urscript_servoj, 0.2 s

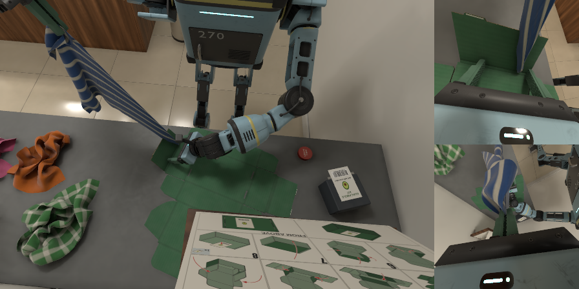R joints 151 58 -90 79 -52 111 -35, 428 -349 516, 10 42 -90, -96 28 2, 3. L joints 83 6 -87 68 104 -51 -59, 464 -144 18, -19 -68 -71, -96 27 0, 88. Torso joints 467. Base. Camera 858 29 896, -44 -2 -90, -10 99 3
servoj([2.6348, 1.0173, -1.5644, 1.3874, -0.9015, 1.9309, -0.6155]) # right
rq_move(247) # right
servoj([1.4530, 0.0984, -1.5194, 1.1815, 1.8191, -0.8927, -1.0268]) # left
rq_move(51) # left
set_torso([0.467])
set_base([0.000, 0.000, 0.0000])

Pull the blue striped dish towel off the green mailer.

servoj([2.6539, 1.0047, -1.5554, 1.3459, -0.9047, 1.9551, -0.6258]) # right
rq_move(255) # right
servoj([1.4465, 0.0919, -1.5568, 1.1650, 1.7823, -0.8948, -1.0219]) # left
rq_move(54) # left
set_base([0.000, 0.000, -0.0003])
